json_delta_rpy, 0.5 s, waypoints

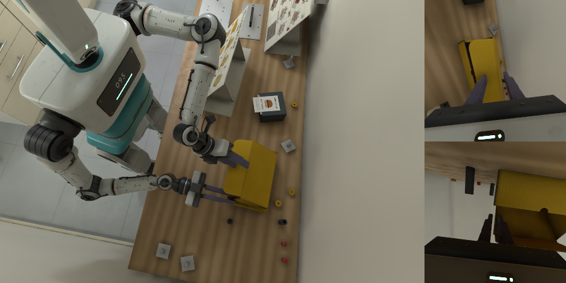R 577 -164 902, 99 12 -5, -12 99 1, 16. L 559 -50 985, 66 9 -74, 74 10 67, 48. Base. Camera 573 -269 1815, -16 30 -94, 93 37 -4

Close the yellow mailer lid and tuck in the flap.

{"right": {"position": {"x": 2.0, "y": -30.4, "z": 1.0}, "rotation": {"roll": -0.2, "pitch": 19.9, "yaw": 5.7}}, "left": {"position": {"x": 0.1, "y": 0.0, "z": -0.2}}}
